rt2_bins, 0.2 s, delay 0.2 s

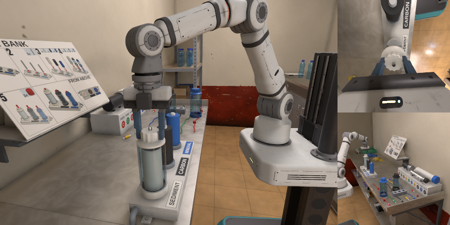R 526 379 212, 0 1 -100, -100 7 0, 49. Base. Camera 431 832 413, 9 -95 -30, -100 -9 -3

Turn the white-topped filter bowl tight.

0 128 128 128 127 128 42 164 128 128 128
